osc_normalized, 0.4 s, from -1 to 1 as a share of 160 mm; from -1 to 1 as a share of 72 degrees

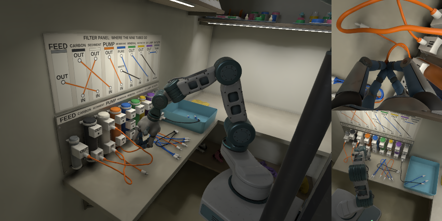R 532 165 934, 26 15 -95, 96 -16 24, 4, tips 0 -15 155, 13 0 155, 0 8 152, -8 0 152. Base. Camera -102 664 1472, 64 -65 -40, -68 -72 8

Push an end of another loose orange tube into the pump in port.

[0.083, 0.116, 0.003, -0.168, -0.127, 0.473, 1.00, 0.000, 0.000, 0.000, 0.000, 0.000, 0.000, 0.000, 0.000, 0.000, 0.000, 0.000, 0.000, 0.000, 0.000, 0.000]
